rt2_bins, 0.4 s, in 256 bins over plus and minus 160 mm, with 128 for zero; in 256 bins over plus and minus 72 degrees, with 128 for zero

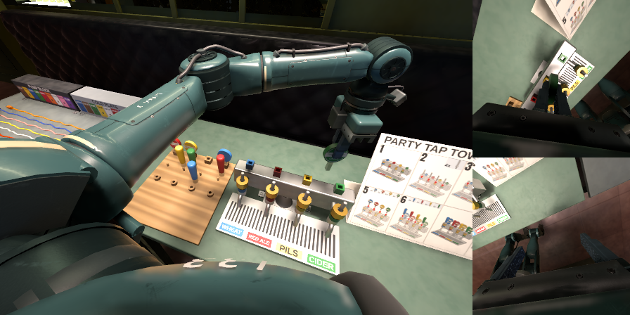R 309 -368 384, 0 0 -100, 0 -100 0, 110. L 520 11 265, 0 0 -100, -86 -51 0, 11. Base. Head 32 45. Camera 99 43 585, 60 37 -71, 52 -85 0

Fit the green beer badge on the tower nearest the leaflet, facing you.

0 128 128 128 128 128 128 0 129 97 127 127 128 101 254 128 128 128 128 128
